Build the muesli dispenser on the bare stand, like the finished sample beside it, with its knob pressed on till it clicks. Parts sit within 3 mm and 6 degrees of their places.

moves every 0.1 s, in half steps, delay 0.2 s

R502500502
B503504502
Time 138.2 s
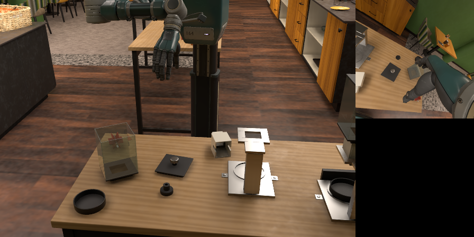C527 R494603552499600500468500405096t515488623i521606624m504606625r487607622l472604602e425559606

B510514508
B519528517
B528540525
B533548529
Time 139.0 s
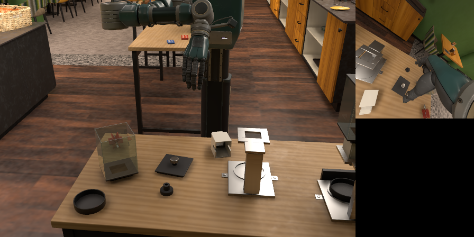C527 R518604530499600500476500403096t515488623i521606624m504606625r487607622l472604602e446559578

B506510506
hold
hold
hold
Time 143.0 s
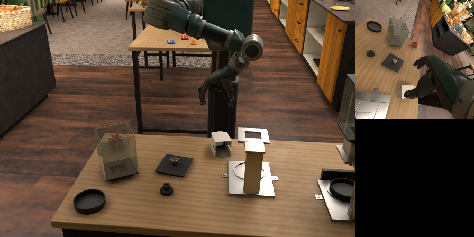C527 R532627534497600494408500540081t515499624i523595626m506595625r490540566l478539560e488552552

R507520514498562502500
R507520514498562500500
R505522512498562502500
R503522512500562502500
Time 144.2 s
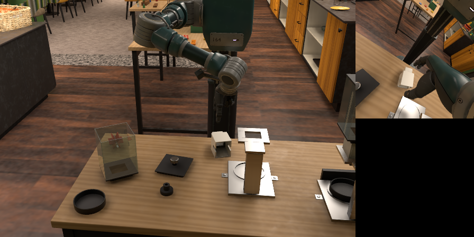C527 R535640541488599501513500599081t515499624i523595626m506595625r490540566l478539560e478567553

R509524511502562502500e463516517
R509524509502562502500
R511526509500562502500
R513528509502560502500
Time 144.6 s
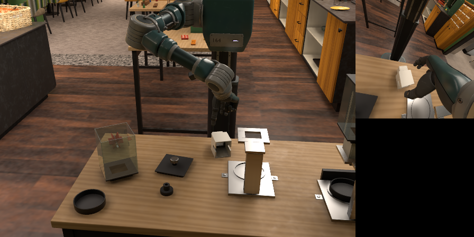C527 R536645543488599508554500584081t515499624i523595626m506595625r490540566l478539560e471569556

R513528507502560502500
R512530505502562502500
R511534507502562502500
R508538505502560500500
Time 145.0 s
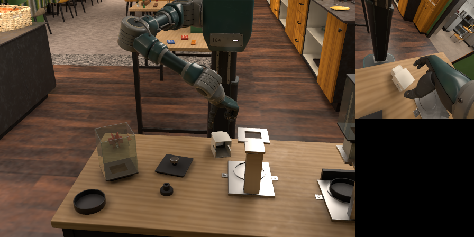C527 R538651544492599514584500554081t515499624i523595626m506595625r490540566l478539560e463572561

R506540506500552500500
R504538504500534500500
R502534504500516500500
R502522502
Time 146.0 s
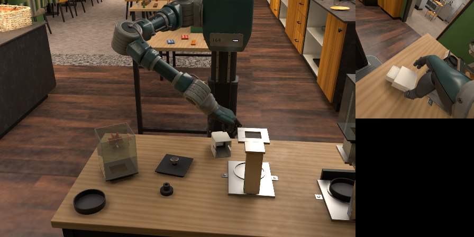C527 R539662545498598517599500515081t515499624i523595626m506595625r490540566l478539560e457576565

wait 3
R504504502
R504510502500500502500
R504520504
R504526504
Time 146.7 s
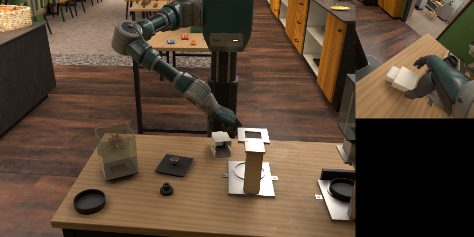C527 R540662545498598517599500515081t515499624i523595626m506595625r490540566l478539560e457576565

R502534506
R502536506
R500536506
R502530504
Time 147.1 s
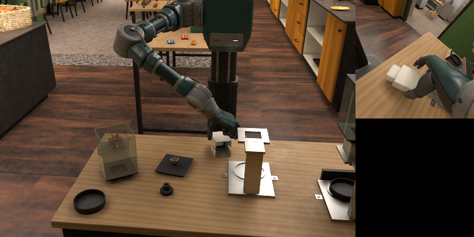C527 R540667546497598517599500515081t515499624i523595626m506595625r490540566l478539560e458579565

R502518502
R502506502
hold
hold
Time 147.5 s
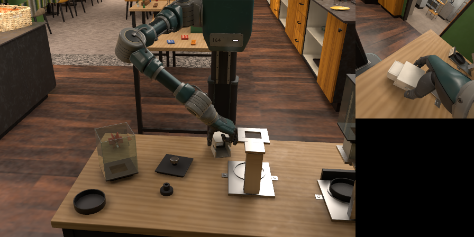C527 R540673546497598517599500515081t515499624i523595626m506595625r490540566l478539560e459583565

Rt500506500i500495500m500494500
Rt500512500i500490500m500489500
Rt500512500i500489500m501488500
Rt500512500i500489500m501488500
Rt500505500i500489500
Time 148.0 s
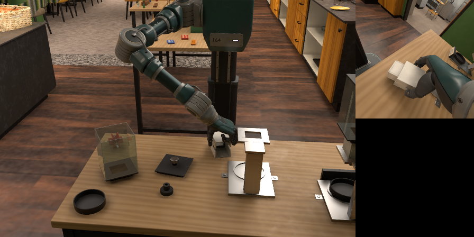C527 R540674546497598517599500515075t515502624i523592626m506591625r490540566l478539560e459583565

Ri500499500m500498500
Rt501518498i499496499m499494498r500500498l500500498
Rt502531495i499490499m499489497r500500497l501500497
Rt502533494i499486498m499485496r500500497
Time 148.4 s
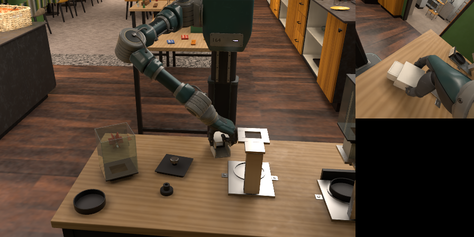C527 R540673546497598517599500515059t515508624i524581626m507582626r490540566l478539560e459583565

Rt502533493i499483498m500482496r500500497l501501497
R502494502r500500497
R502486502r500500497l500500498
R502464502r500500497l500500498
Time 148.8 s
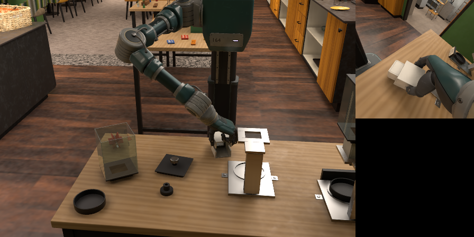C527 R540674546497598517599500515056t515512624i523583625m506583625r490540563l479539557e459583565

R502438502
R502428500r500501497l500501498
R502440502
R502462502
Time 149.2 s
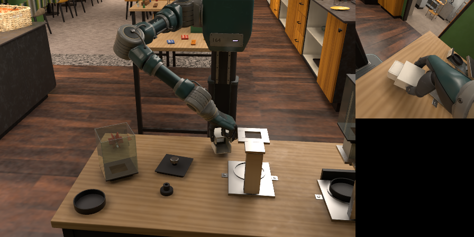C527 R540667546497598517599500515056t516512624i524583625m507583625r490540559l479540554e458579565

R502482502r499501499l500501498
hold
hold
Rr500501499
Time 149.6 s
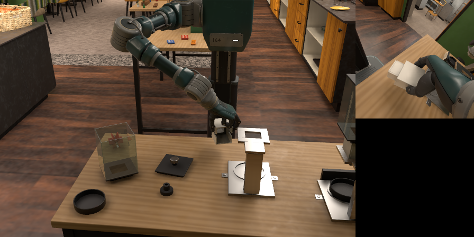C527 R540658546497598517599500515056t516512624i524583625m507583625r490541557l478541552e456573565

hold
R500492500496498500500
R494480494492494499500
R483458489481488493500
R471438484471480488500
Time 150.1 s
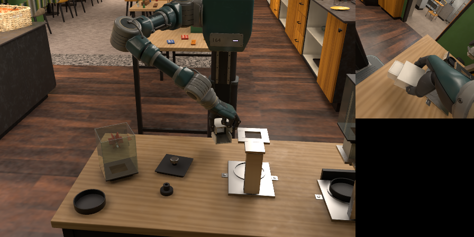C527 R540658546497599517599500515056t516512624i524583625m507583625r490543556l478542551e456573566

R465424480463474483500
R464422478460470479500
R468424476458468475500
R472430478460468473500
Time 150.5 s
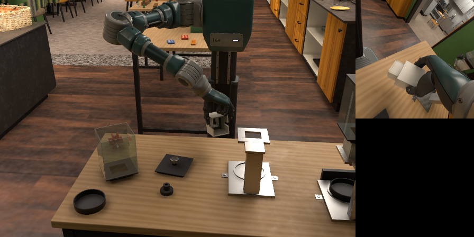C527 R534645542506600495595496530056t516512624i524583625m507583625r490543556l478542551e448569572

R478434477462468471500
R482436475464468468500
R488438471466468466500
R496440470467468464500
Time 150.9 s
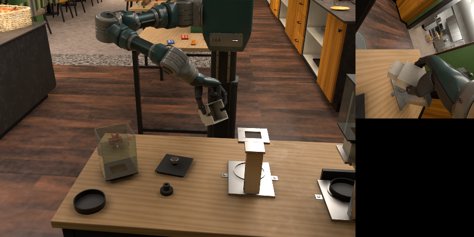C527 R529631536528592472585490552056t516512624i524583625m507583625r490543556l478542551e438570584

R506444468467470462500
R516448465469470460500
R525454460473468458500
R533462456475468458500
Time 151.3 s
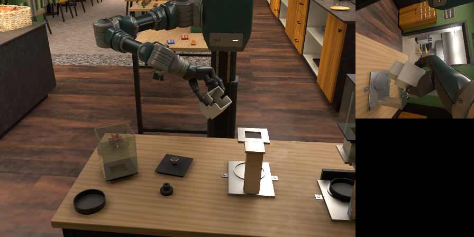C527 R529618529556573462568485572056t516512624i524583625m507583625r490543556l478542551e436577588

R541472451477468456500
R548484448479470455500e568548437
R556500444481470453500
R562516441485470453500
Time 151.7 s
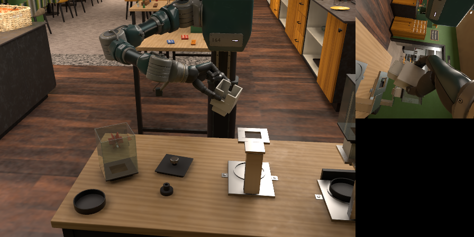C527 R537610520583546467545482588056t516512624i524583625m507583625r490543556l478542551e443586581

R558536448489472457500
R551548456491476463500
R542556467492480469500
R529550480495488480500
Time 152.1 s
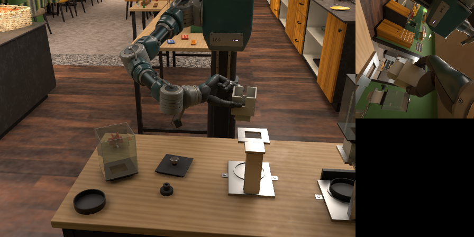C527 R548613509597515483520480596056t516512624i524583625m507583625r490543556l478542551e463597567

R516542493497494492500
R504528502
R500512504500500500500
hold
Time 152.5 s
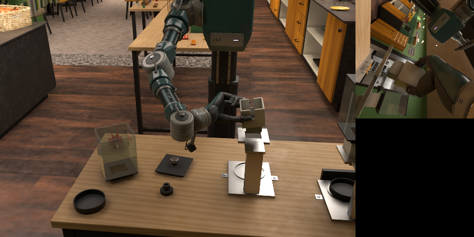C527 R553622505600502491509481598056t516512624i524583625m507583625r490543556l478542551e483603560

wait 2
R504498502
hold
R504500506498502500500
R507504508496504498500
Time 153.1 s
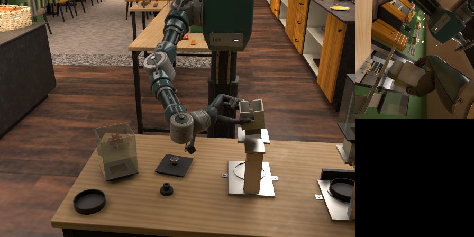C527 R553623505600502491509481598056t516512624i524583625m507583625r490543556l478542551e484603559

R505504508
R504504506
R502506504t500533493
R502510504
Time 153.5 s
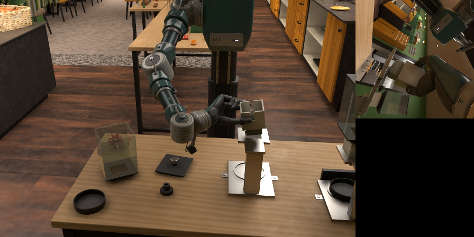C527 R553624506599501489511483598056t516512624i524583625m507583625r490543556l478542551e483604560

R502512502
R502510502
R500506502
R498504500
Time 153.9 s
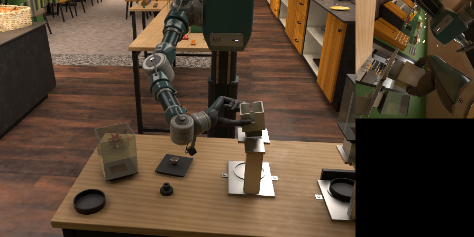C527 R553625506599501489511483598056t515512624i524582625m507583625r490543556l478542551e484605560

R496502498
R498500496
R500500498498500502500
R502500502496500504500
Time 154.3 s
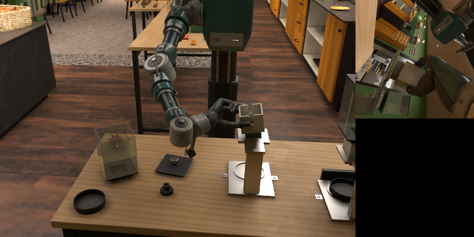C527 R552627505599501489511483598056t515512624i523583625m507583625r490543556l478542551e485605560

R504500506493502509500
R509500507489502513500
R511500509485500515500
R513502511483500517500
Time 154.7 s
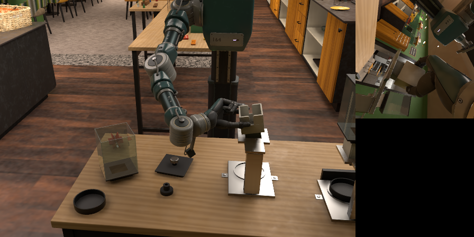C527 R553627505599503489511485598056t516512625i523583625m506583625r490543556l478542551e484604560

R515502511481500519500
R515502513483500519500
R511500509487500513500
R506502506
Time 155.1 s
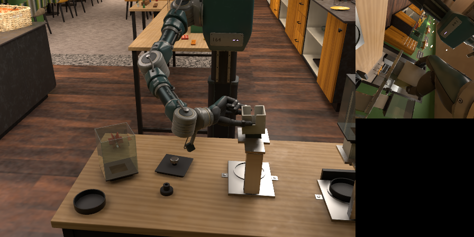C527 R555628507598513488512496599056t516512624i523583625m506583625r490543556l478542551e478602561

R504500504498500502500
hold
hold
R502508502
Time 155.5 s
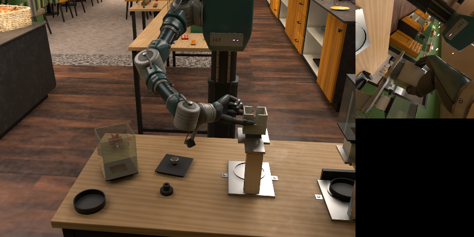C527 R556629508598518488512501599056t515512624i523583625m507583625r490543556l478542551e476601561

R502516502
R502524502
R502520502
R502514504
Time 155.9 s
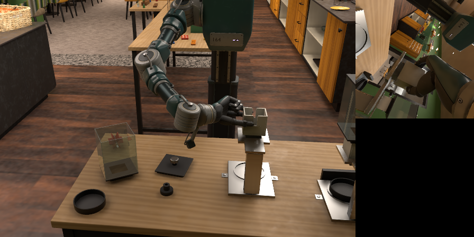C527 R556630508597519488512501599056t515512624i523583625m507583625r490543556l478542551e477602561

hold
hold
R502500502
Rt502533493
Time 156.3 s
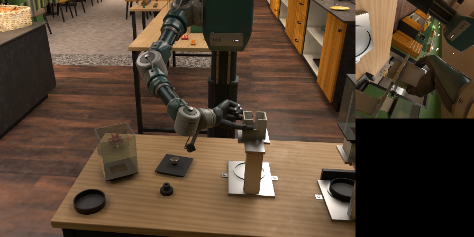C527 R556633508598518488512501599056t515512624i523583625m507583625r490543556l478542551e478603561

hold
Rt501517498i500492499m500491498
Rt499500500i500499500m500499500
Rt500499500i500501500m500501500
Rt500499500i500502500m500502500
Rt500499500i500502500m500502500
Rt500498500i500503500m500503500
Rt500491499i500508500m500507500r500500503l500499503
Rt500492500i500508500m500508500r500499504
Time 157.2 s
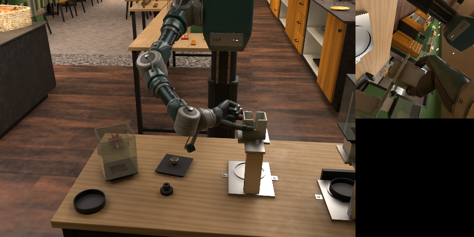C527 R556633508598518488512501599061t515509625i524585625m507585625r490543556l478542551e478603561

Ri500504500m500504500r500497504l501498506
Rt500499500r500498505l500499503
R496496502r500500504
R486490503r500501503l500500502
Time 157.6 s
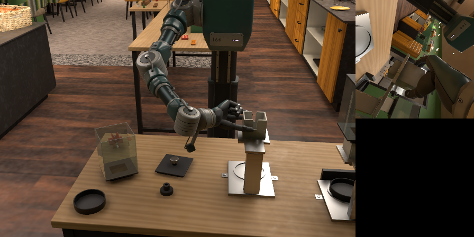C527 R556633508598518488512502599077t515500624i524593625m507593625r490541560l478540554e478603561

R470480506r500500502
R453472509r500500502
R447470510l501500502
R452472507r500500501
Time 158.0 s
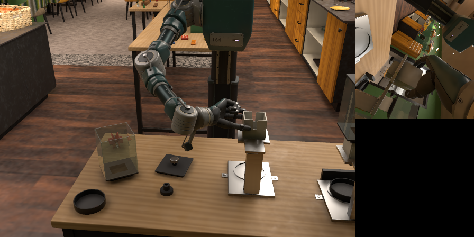C527 R553632509597518488512502599077t515501624i524593625m507592625r490541564l478539558e475602562

R470480504
R488490503
hold
hold
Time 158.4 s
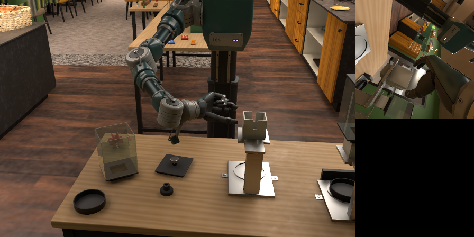C527 R543626510597518487513502599077t515501624i524593625m507592625r490540566l479539559e468600565

hold
R491502509502508502500t500504500i500497500m500497500
R477508516504516506500t500509500i500492500m500492500
R456514525509530511500t500513500i500488500m500488500e422498556
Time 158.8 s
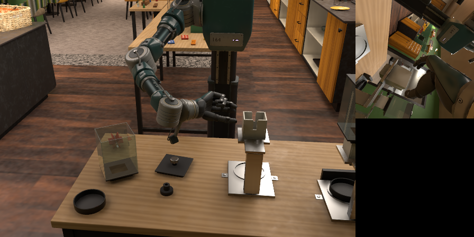C527 R543626510598518488512501599077t515501624i524593625m507592625r490540566l479539559e468599565

R444520532513542513500t500512500i500488500m500488500e403494577
R436522537517550515500t500511500i500488500m500488500e398494593
R438522536521554515500t500510500i500488500m500488500e409492599
R442520534523554512500t500509500i500488500m500487500
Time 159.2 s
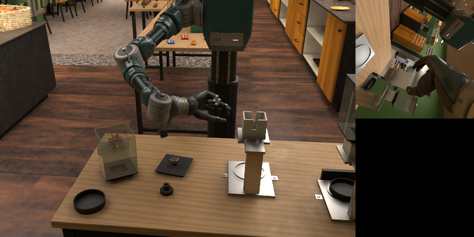C527 R535629513592525471531497595052t515513624i524580625m507580626r490540566l479539559e454599575

R448520532523554510500t500509500i500487500m500488500
R450520530523554508500t500510500i500494500m500494500
R452518527525556506500t500504500
R454518529526556504500t501504499i500496499m500496499r500500499
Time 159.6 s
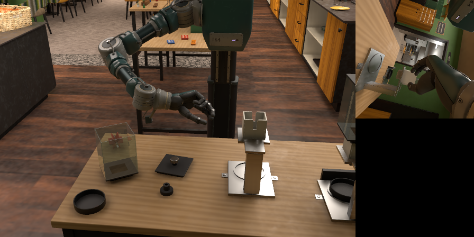C527 R522634519573539444564488576025t515525624i524565626m507564626r490540566l479539559e437597595

R458518527526554502500t500501500i500498500m500498500r500500501
R460518525524554498500t500501500i500499500m500498500r500500501
R460520525524554496500t500508498i499497499m500496498r500500499l500500499
R462520527524554494500t500501500i500499500m500500499r500500499l500499500
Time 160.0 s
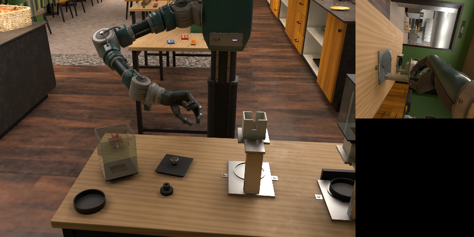C527 R511639524547553429588480543014t515531624i524560625m507560625r490540566l479539559e429592611

R462518525524554492500t500505499i500497499m500498499l500500499
R464520523523556490500t500498501i501502500m500503501r500500501l500500501
R464520523523556488500
R464520525521556484500i500502501
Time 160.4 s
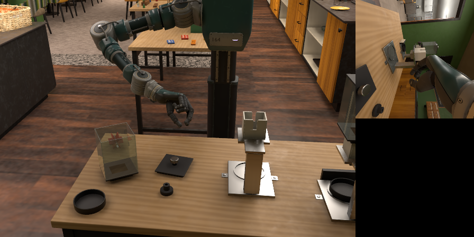C527 R502643529522564426596472504009t515535623i523558625m507558624r490540565l479539559e425587623

R462518525519556483500
R462520527517556483500
R464516525515556481500
R464516525513556479500
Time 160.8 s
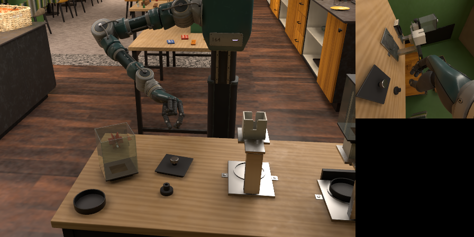C527 R493648534501574432586465463012t515534624i524560625m507560625r490540566l479539560e425588632

R462514525510554477500
R460514527508554477500
R460514529506556477500
R460514529504556476500e499496516
